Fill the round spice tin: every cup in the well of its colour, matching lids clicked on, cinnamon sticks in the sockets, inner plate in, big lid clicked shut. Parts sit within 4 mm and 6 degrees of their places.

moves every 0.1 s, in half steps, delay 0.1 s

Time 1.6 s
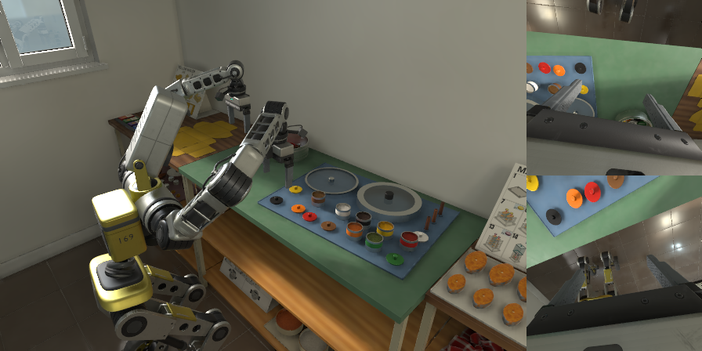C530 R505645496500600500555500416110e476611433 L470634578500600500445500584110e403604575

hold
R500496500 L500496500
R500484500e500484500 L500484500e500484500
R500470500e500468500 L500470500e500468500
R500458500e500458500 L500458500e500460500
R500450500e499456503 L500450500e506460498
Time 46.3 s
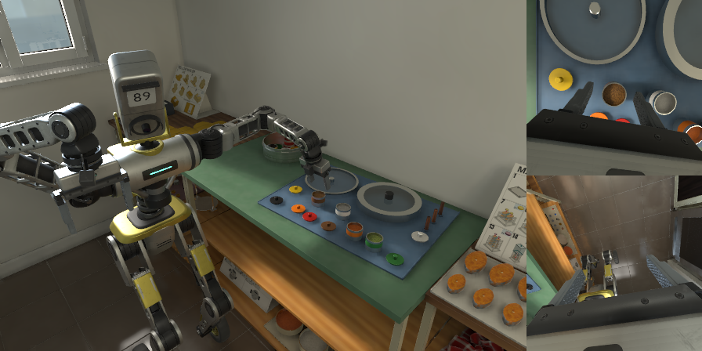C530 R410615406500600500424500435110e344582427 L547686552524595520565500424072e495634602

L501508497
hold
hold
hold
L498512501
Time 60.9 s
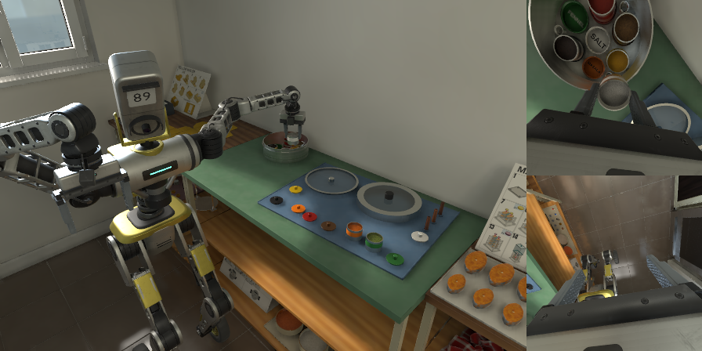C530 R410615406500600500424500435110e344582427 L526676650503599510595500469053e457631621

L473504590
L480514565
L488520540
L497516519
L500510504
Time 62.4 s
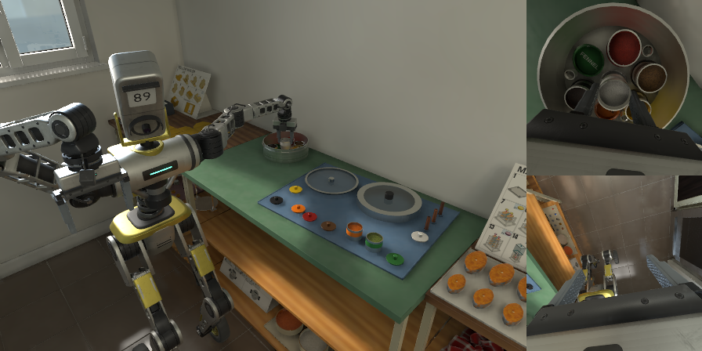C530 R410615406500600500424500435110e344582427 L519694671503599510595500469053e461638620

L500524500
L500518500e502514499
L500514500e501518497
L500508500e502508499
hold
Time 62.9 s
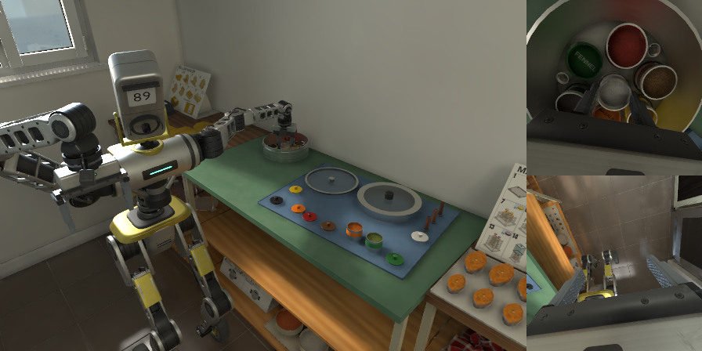C530 R410615406500600500424500435110e344581427 L519700671503599510595500469053e462642620

hold
hold
L500502500500500500510
L500502500500500500508
hold
hold
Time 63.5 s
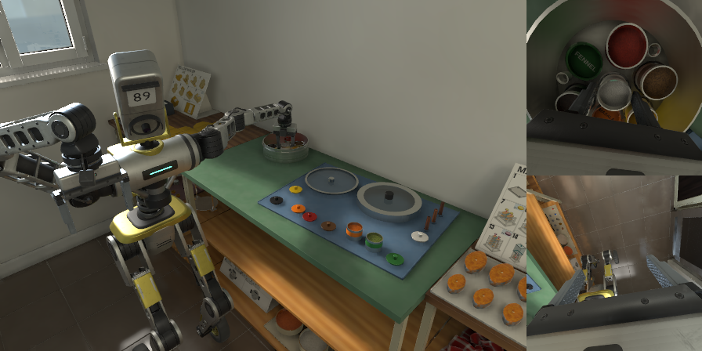C530 R410615406500600500424500435110e344582427 L519700671503599510595500469062e462642620

L500498500
L500484500
L501466497
L502438490
L507418475
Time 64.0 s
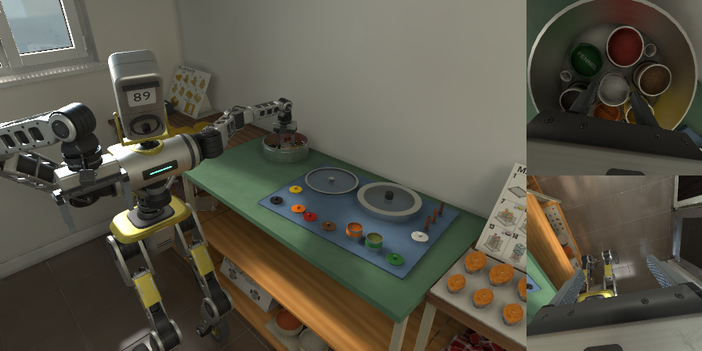C530 R410615406500600500424500435110e344582427 L519695671503599510595500469061e461641620

L515422448498500501500
L524440423e482480503
L528462406e486494504
L531480398498500501500
L530494396496500502500
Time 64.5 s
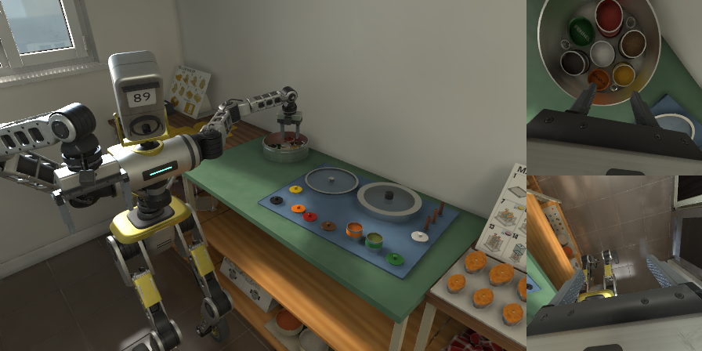C530 R410615406500600500424500435110e344582427 L524679655503599510595500469061e457633621

L531500394
L533504393496500500500e514508498
L531506394e523512497
L532506395e530506494
L532506395496500502511e540504492
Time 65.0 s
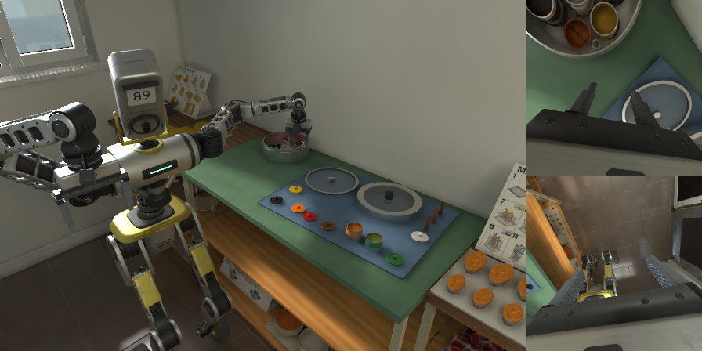C530 R410615406500600500424500435110e344581426 L532678627503600508595500469061e459634621

L531506394e543504488
L532506395e548502486
L532506395498500501500e553502482
L532504395496500502500e558500478
L530506396e561502474
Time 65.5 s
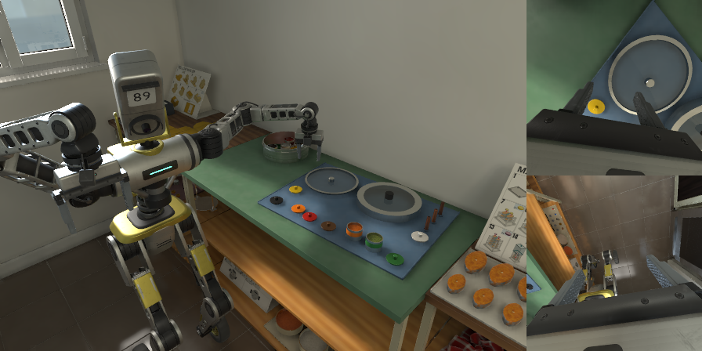C530 R410615406500600500424500435110e344581427 L542680596502600506595500469072e472634617

L532504395e562500467
L532504395497500499500e565502464
L532506395
L532504395496500502500
L530504396
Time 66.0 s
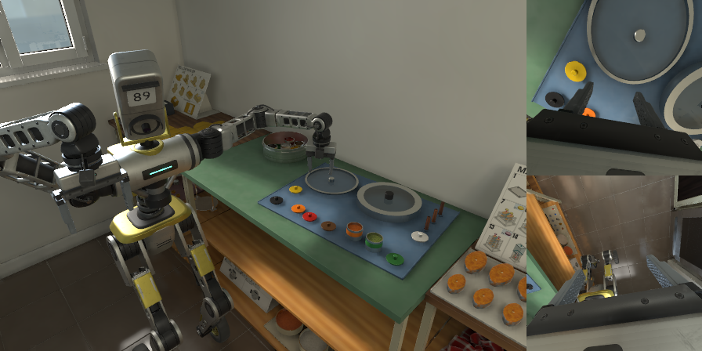C530 R410615406500600500424500435110e344581426 L549681570502600505595500469072e489635608

L530504396
L530506396497500499500
L532506395
L532506395
L530504396498500501500
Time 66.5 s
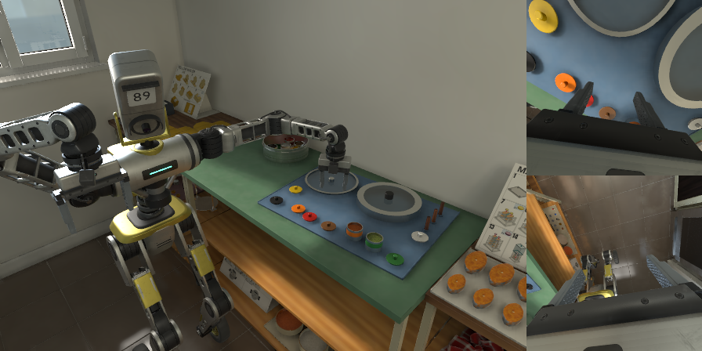C530 R410615406500600500424500435110e344581427 L559683539501600503595500470072e506635590

L530504396
L530504396497502499500
L530506396e532498406
L530510401497500499500e527494404
L527512410
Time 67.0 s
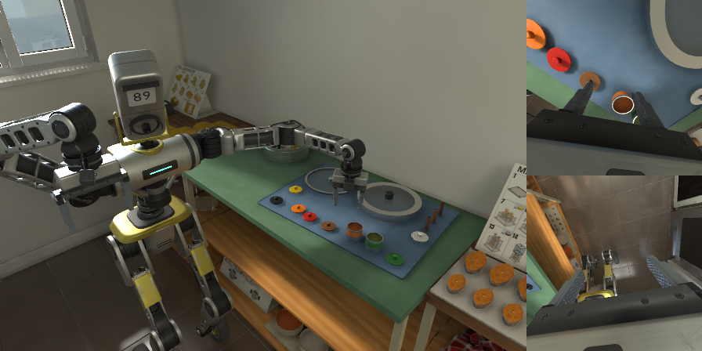C530 R410615406500600500424500435110e344581427 L567684511500600502595501469072e518636566

L520518435497500499500
L512524460
L506520482
L502512495
hold
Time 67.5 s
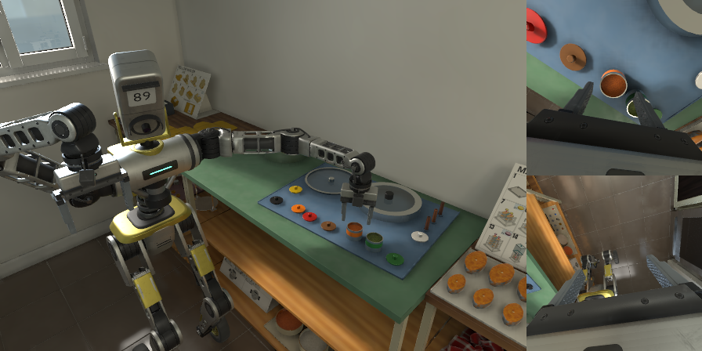C530 R410615406500600500424500435110e344581427 L570689498500600500595500469072e520637549

hold
hold
L500512500
L497524499
L497536499
L498540501
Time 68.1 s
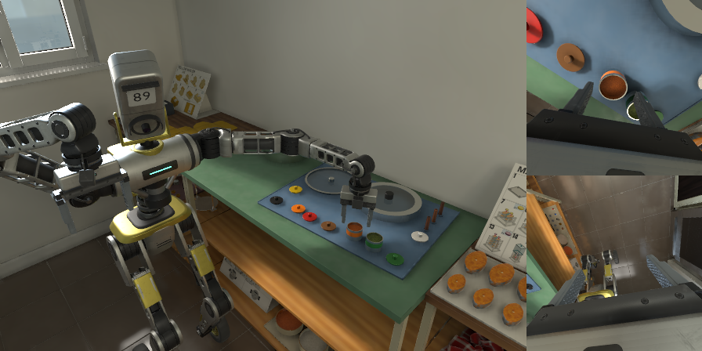C530 R410615406500600500424500435110e344582427 L570692498500600500595500469072e520638549

L498532501
L500518500
L500508500
hold
hold
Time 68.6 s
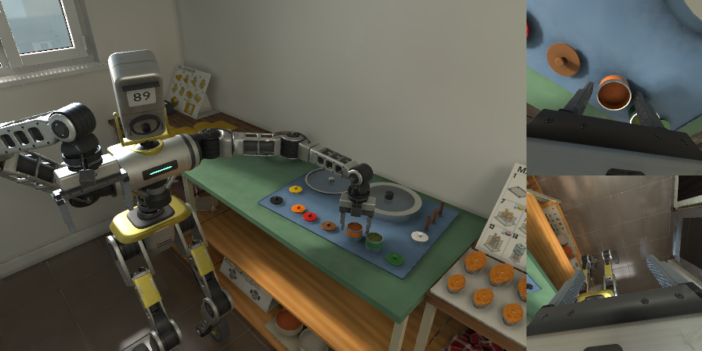C530 R410615406500600500424500435110e344581427 L570699498500600500595500469072e520641549

L500500500500500500472
hold
hold
hold
L500496500
L501482502
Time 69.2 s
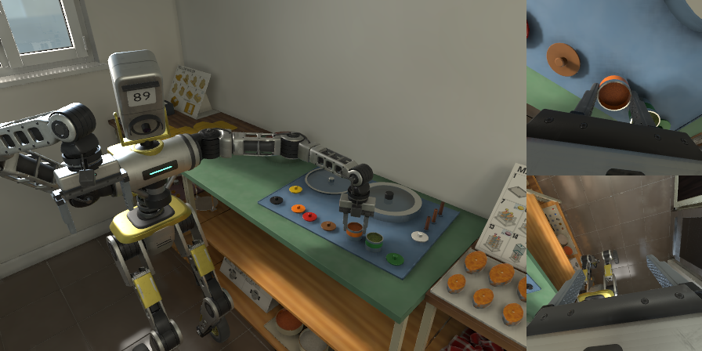C530 R410615406500600500424500435110e344582427 L570699498500600500595500469052e520641549

L499464507
L495442528
L492428553
L486438580
L479456595501500502500
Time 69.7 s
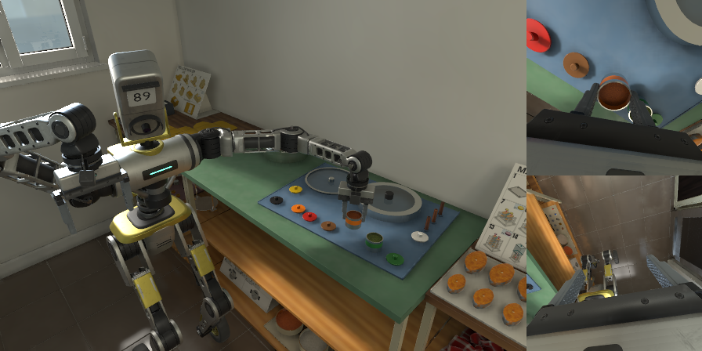C530 R410615406500600500424500435110e344582427 L569688504501600500595499469052e519637556

L479472604
L476482608
L474492609
L472496609
L471496607
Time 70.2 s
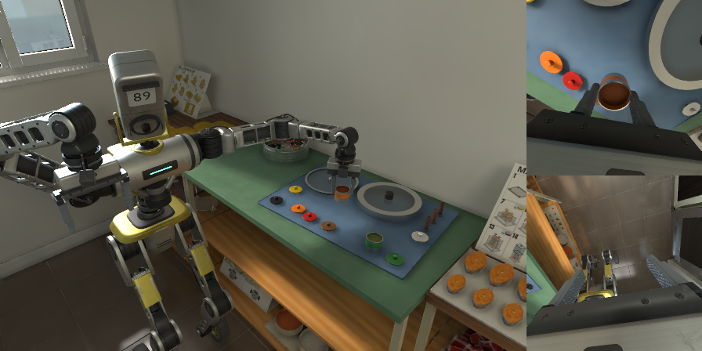C530 R410615406500600500424500435110e344582426 L563680532500600500595500469052e512635581

L471494606
L469494606
L467496607e439500567
L467496607e436504559
L464496606e436506553
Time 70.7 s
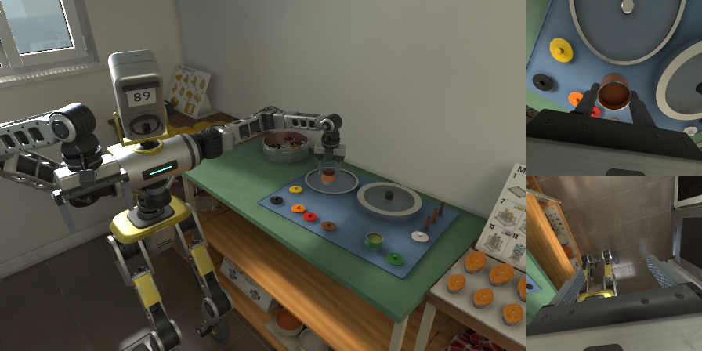C530 R410615406500600500424500435110e344582427 L556679558500600500595500469052e496634602

L462496605
L462496605
L461494603
L459494604
L459496604
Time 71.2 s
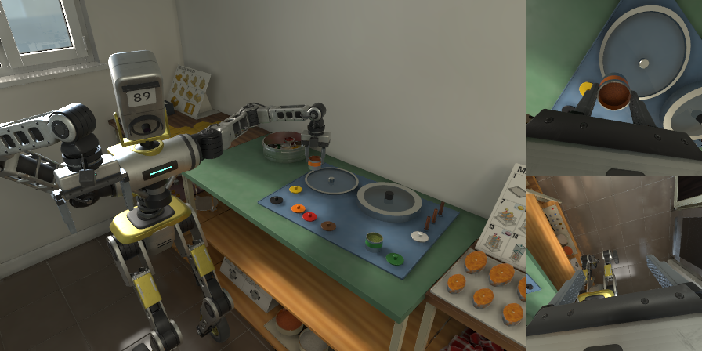C530 R410615406500600500424500435110e344582427 L546678587500600500595500469052e478635614

L457496603
L454496602
L454496602
L454496602
L451496601
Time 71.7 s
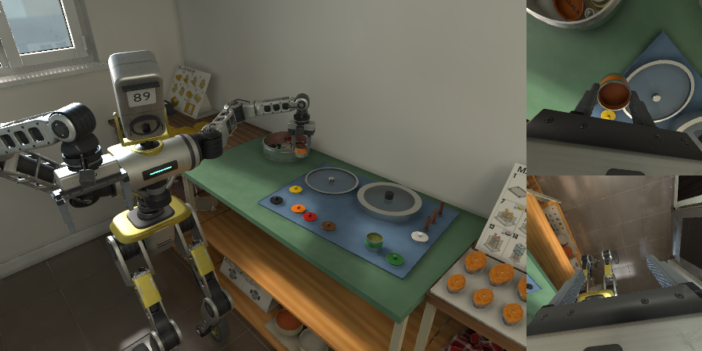C530 R410615406500600500424500435110e344582427 L533677618500600500595500469052e461633620

L451494599e461500506
L450496597e469504504
L449500595e473500503
L451504586e484498503
L464512563
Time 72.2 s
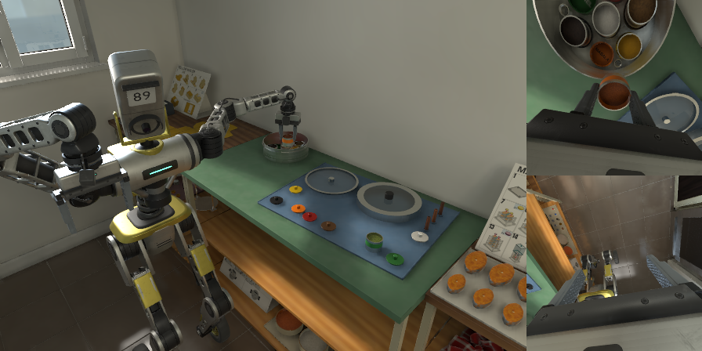C530 R410615406500600500424500435110e344581426 L519676644500600500595500469052e451632622

L478518540
L489516520
L497512508
hold
hold
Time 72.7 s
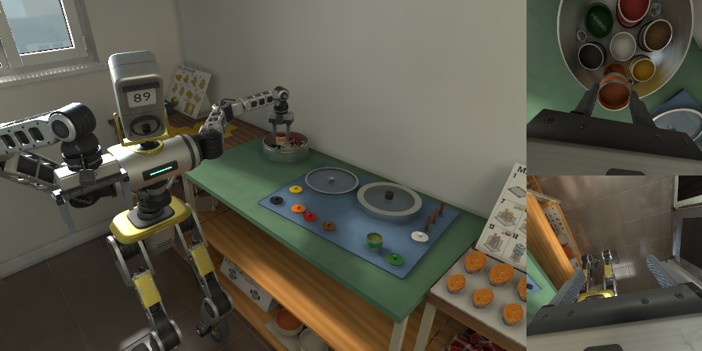C530 R410615406500600500424500435110e344582427 L513680655500600500595500469052e449633622

L501500497
hold
L500502500
L500512500
L500526500
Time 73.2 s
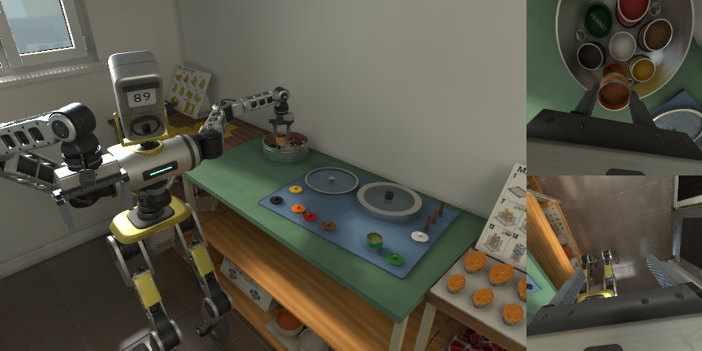C530 R410615406500600500424500435110e344582427 L513680654500600500595500469052e450633622

L500548500
L500562500
L500560500
L500548500
L500534500e502522499
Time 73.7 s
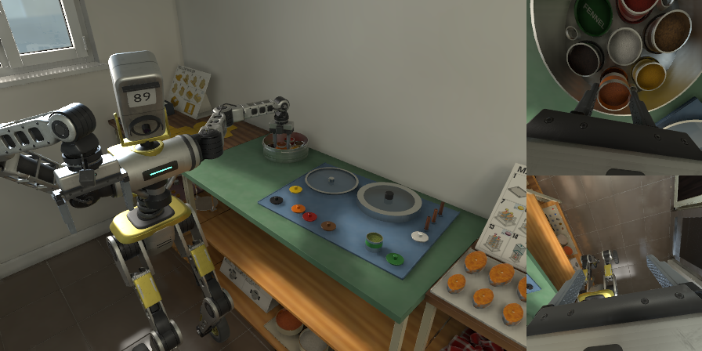C530 R410615406500600500424500435110e344582427 L513693654500600500595500469052e449639622

L500524500
L500518500
L500514500
L500508500
hold
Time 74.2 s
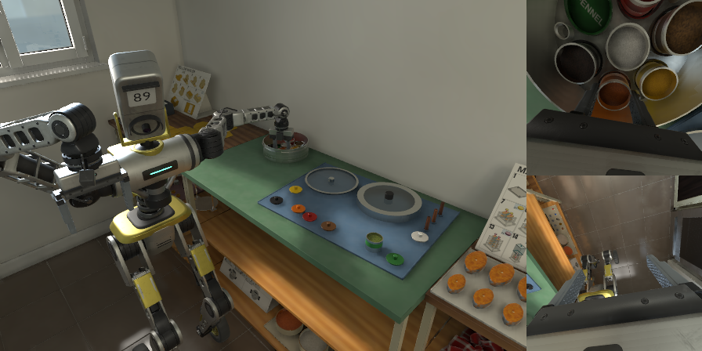C530 R410615406500600500424500435110e344582427 L513700654500600500595500469052e449642621

hold
L500502500500500500510
L500502500500500500509
hold
hold
L500490500
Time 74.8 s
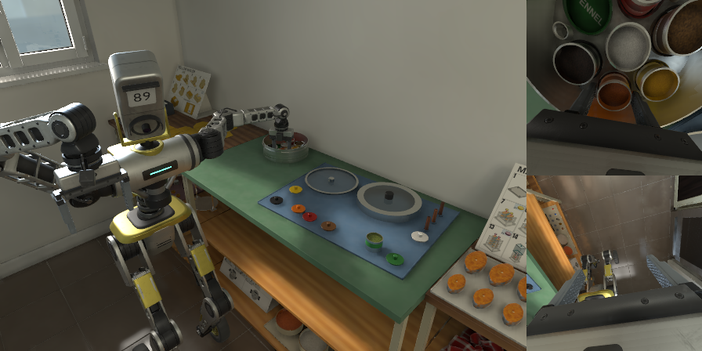C530 R410615406500600500424500435110e344582427 L513700654500600500595500469061e449643621

L500474500
L502448495
L506420489500502500500
L516412471500508500500e506462500
L531424444502516499500e511474500
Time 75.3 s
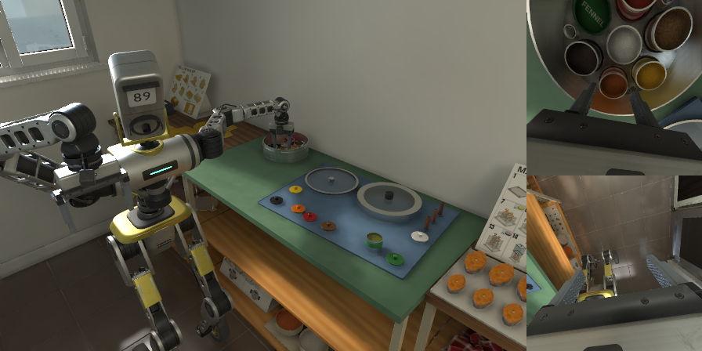C530 R410615406500600500424500435110e344582427 L514692654500600500595500469061e449637622

L543448421504522498500e513484499
L548476408504526498500e519492499
L550494403504528498500e527496497
L549502401504528498500e533504497
L549504401502528499500
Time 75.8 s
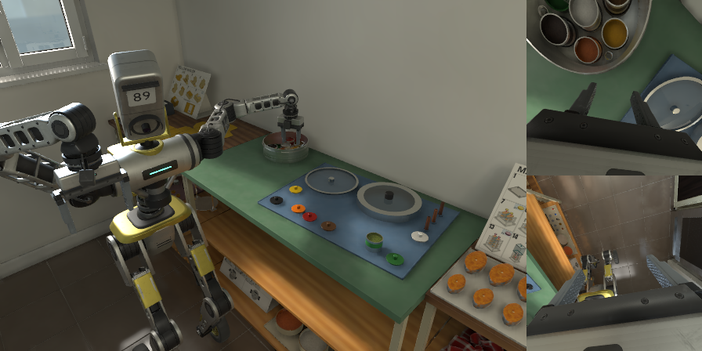C530 R410615406500600500424500435110e344582427 L525678633502600503586500450061e453633621

L549506401501528497500
L549506399503528497500
L548504397503528497500e553502486
L548504397501528497511e562508483
L547504400501528497500e561504479
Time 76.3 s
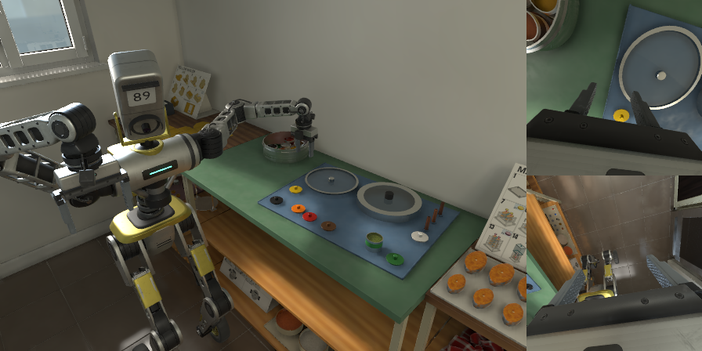C530 R410615406500600500424500435110e344582427 L538679605505600506570500429061e466633619

L546504398503528497500e565500475
L545506396503528497500e568504467
L545504396500528496500e569498462
L544506399500528496500e565504459
L543504397502528495500
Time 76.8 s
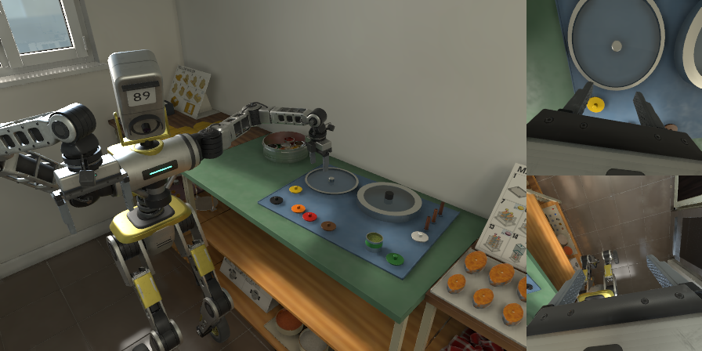C530 R410615406500600500424500435110e344582426 L551680577509599506549500413072e484633611

L543504395502528495500
L540504394500528496500
L541504396500528496500
L541504396500528496500
L540504394500528496500
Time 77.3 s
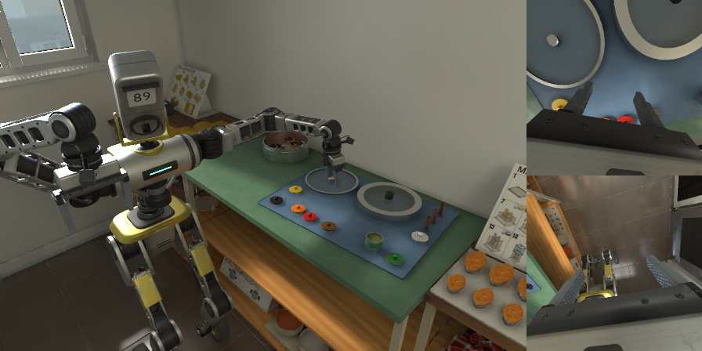C530 R410615406500600500424500435110e344582427 L561681552514599504527500404072e502635596

L537504393500528496500
L537506393500528494500e545502420
L537506393500528494500e540500416
L536504394500528494500e533498414
L535504392500526494500e528502406
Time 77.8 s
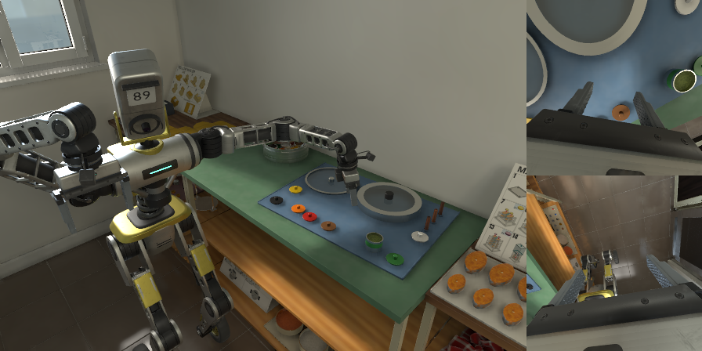C530 R410615406500600500424500435110e344581426 L573683520519598500498500400072e515636574

L535502392498526494500
L532506395498528496500
L531508398498526496500
L525514416498522494500
L519522442498516496500
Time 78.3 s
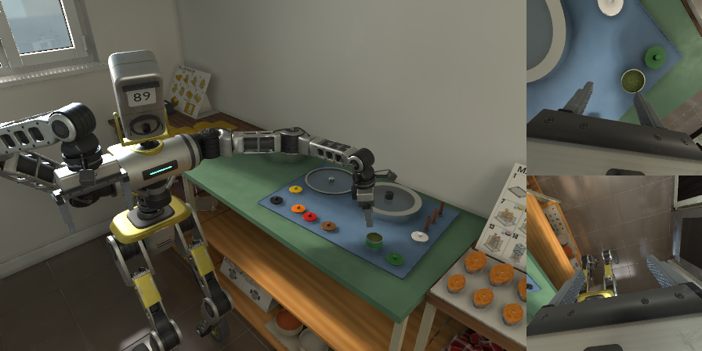C530 R410615406500600500424500435110e344582427 L581684491521598494473500404072e520637546

L512522471499508498500
L505516487499502498500
L501508497
hold
hold
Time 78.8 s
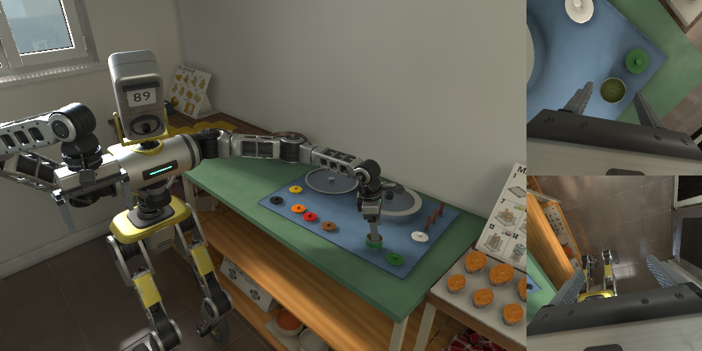C530 R410615406500600500424500435110e344582427 L584689483522597492466500406072e519638536

hold
L498512501
L495524504
L497536503
L498540501
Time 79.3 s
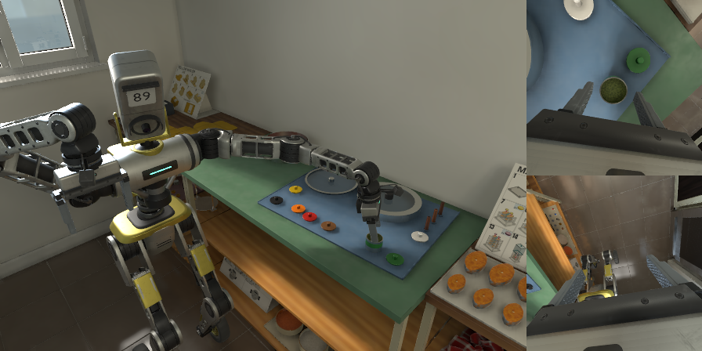C530 R410615406500600500424500435110e344582427 L583691483523597492466500406072e519639538

L500532500
L500520500
hold
hold
L500500500500500500472
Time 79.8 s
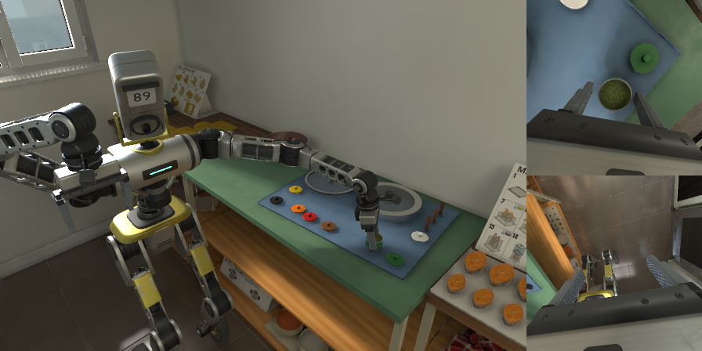C530 R410615406500600500424500435110e344582427 L583698483523597492466500406072e519642538

hold
hold
hold
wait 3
L499484503
L499464507500498500500
